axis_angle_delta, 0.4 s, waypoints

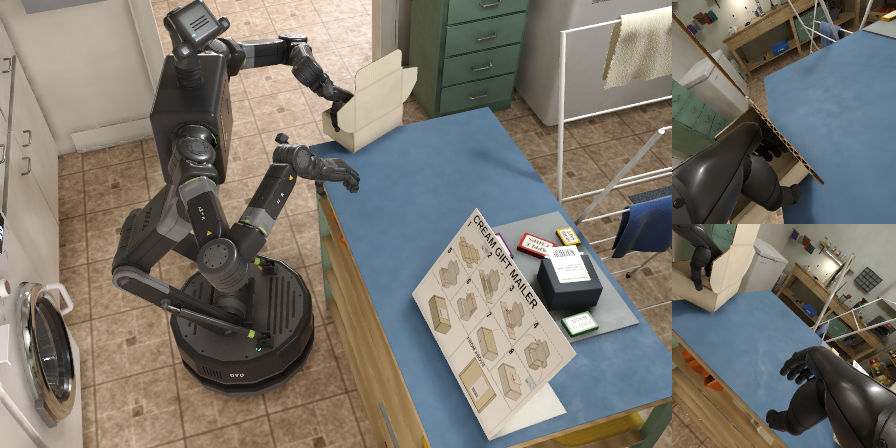R 377 -207 164, 7 8 -99, 87 48 10, 53, tips 15 13 125, 21 81 125, 4 81 125, -12 81 121, -28 84 109. L 417 142 96, 3 -20 -98, -92 -39 5, 49, tips 15 -14 124, 21 -79 126, 4 -79 125, -13 -80 121, -27 -82 109. Base. Camera 402 -1499 1412, -2 68 -73, 100 -2 -4

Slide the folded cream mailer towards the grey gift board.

right position: 0.0 0.0 0.0; gripper: 5.4; thumb: 0.0 0.0 0.0; index: 0.0 0.0 0.0; middle: 0.0 0.0 0.0; ring: 0.0 0.0 0.0; little: 0.0 0.0 0.0
left position: 0.0 -0.1 -3.9; rotation: -0.11 0.08 0.99 2.1; gripper: 3.5; thumb: 0.0 -0.7 0.0; index: 0.0 0.9 0.0; middle: 0.0 0.8 0.0; ring: 0.0 0.7 0.0; little: 0.0 0.7 0.0
base: 0.0 0.0 0.0
